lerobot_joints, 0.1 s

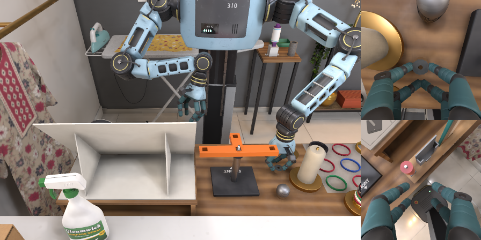R joints 42 33 -83 132 -150 113 37, 306 -103 145, 27 -21 -94, -63 -78 0, 42, tips 19 -29 131, 19 29 131, -19 29 131, -19 -29 131. L joints 73 48 -113 95 -107 56 -27, 431 237 34, 0 0 -100, 15 -99 0, 24, tips 18 20 130, 19 -21 131, -19 -5 126, -19 6 126. Torso joints 832. Base. Camera 1148 -25 780, -78 -11 -61, -12 99 -2
{"right_j1.pos": 41.8, "right_j2.pos": 32.7, "right_j3.pos": -83.4, "right_j4.pos": 131.6, "right_j5.pos": -150.3, "right_j6.pos": 112.6, "right_j7.pos": 36.7, "right_grip.pos": 37, "right_thumb_x.pos": 18.6, "right_thumb_y.pos": -29.0, "right_thumb_z.pos": 131.1, "right_index_x.pos": 18.6, "right_index_y.pos": 28.8, "right_index_z.pos": 131.3, "right_middle_x.pos": -18.6, "right_middle_y.pos": 28.8, "right_middle_z.pos": 131.3, "right_ring_x.pos": -18.6, "right_ring_y.pos": -28.6, "right_ring_z.pos": 131.2, "left_j1.pos": 73.4, "left_j2.pos": 48.1, "left_j3.pos": -113.4, "left_j4.pos": 94.9, "left_j5.pos": -107.2, "left_j6.pos": 55.9, "left_j7.pos": -26.7, "left_grip.pos": 22, "left_thumb_x.pos": 18.5, "left_thumb_y.pos": 19.7, "left_thumb_z.pos": 129.7, "left_index_x.pos": 18.6, "left_index_y.pos": -20.8, "left_index_z.pos": 130.6, "left_middle_x.pos": -18.6, "left_middle_y.pos": -4.9, "left_middle_z.pos": 126.2, "left_ring_x.pos": -18.6, "left_ring_y.pos": 5.7, "left_ring_z.pos": 126.0, "t1.pos": 831.8, "forward.pos": 0.0, "left.pos": 0.0, "turn_left.pos": 0.0}

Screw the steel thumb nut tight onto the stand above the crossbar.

{"right_j1.pos": 41.8, "right_j2.pos": 32.7, "right_j3.pos": -83.5, "right_j4.pos": 131.6, "right_j5.pos": -150.3, "right_j6.pos": 112.7, "right_j7.pos": 36.8, "right_grip.pos": 37, "right_thumb_x.pos": 18.6, "right_thumb_y.pos": -29.2, "right_thumb_z.pos": 131.2, "right_index_x.pos": 18.6, "right_index_y.pos": 28.6, "right_index_z.pos": 131.4, "right_middle_x.pos": -18.6, "right_middle_y.pos": 28.6, "right_middle_z.pos": 131.4, "right_ring_x.pos": -18.6, "right_ring_y.pos": -29.5, "right_ring_z.pos": 131.4, "left_j1.pos": 75.8, "left_j2.pos": 55.8, "left_j3.pos": -111.7, "left_j4.pos": 109.4, "left_j5.pos": -111.0, "left_j6.pos": 61.8, "left_j7.pos": -0.9, "left_grip.pos": 8, "left_thumb_x.pos": 18.5, "left_thumb_y.pos": -0.5, "left_thumb_z.pos": 121.7, "left_index_x.pos": 18.6, "left_index_y.pos": 11.4, "left_index_z.pos": 115.4, "left_middle_x.pos": -18.6, "left_middle_y.pos": 10.4, "left_middle_z.pos": 117.5, "left_ring_x.pos": -18.6, "left_ring_y.pos": -9.0, "left_ring_z.pos": 116.5, "t1.pos": 831.8, "forward.pos": 0.0, "left.pos": 0.0, "turn_left.pos": 0.0}
